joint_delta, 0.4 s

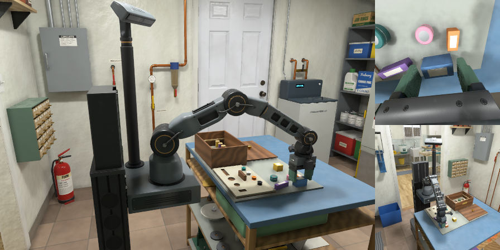R joints 12 55 67 0 58 78, 627 -123 48, 0 0 -100, 100 0 0, 68. Torso joints 470. Base. Camera -107 -965 561, 25 93 -26, 96 -26 -1

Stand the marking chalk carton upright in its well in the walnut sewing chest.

R501509500500491499460 B500500500
